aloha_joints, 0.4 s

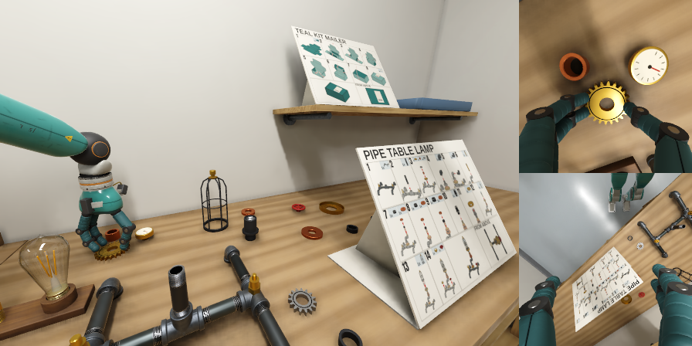R joints 121 62 -75 77 -65 112 137, 461 -212 480, 0 0 -100, 0 100 0, 126, tips 0 -75 146, 12 74 147, -12 74 147. L joints 75 66 -95 58 -72 61 -76, 517 483 22, 1 0 -100, 18 -98 0, 47, tips 0 34 145, 12 -31 146, -12 -31 146. Torso joints 485. Base. Head 14 15. Camera 199 23 312, 94 24 -25, 25 -97 0
[1.312, 1.154, -1.665, 1.016, -1.259, 1.069, -1.324, 0.38, 0.000, 0.034, 0.145, 0.012, -0.031, 0.146, -0.012, -0.031, 0.146, 2.110, 1.079, -1.310, 1.341, -1.127, 1.961, 2.391, 1.00, 0.000, -0.075, 0.146, 0.012, 0.074, 0.147, -0.012, 0.074, 0.147, 0.485, 0.000, 0.000, 0.000, 0.250, 0.254]

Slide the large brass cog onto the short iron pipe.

[1.345, 1.192, -1.659, 1.058, -1.263, 1.101, -1.310, 0.26, 0.000, 0.019, 0.142, 0.012, -0.020, 0.144, -0.012, -0.019, 0.144, 2.110, 1.079, -1.310, 1.340, -1.127, 1.961, 2.391, 1.00, 0.000, -0.075, 0.146, 0.012, 0.074, 0.147, -0.012, 0.074, 0.147, 0.486, 0.000, 0.000, 0.000, 0.250, 0.254]
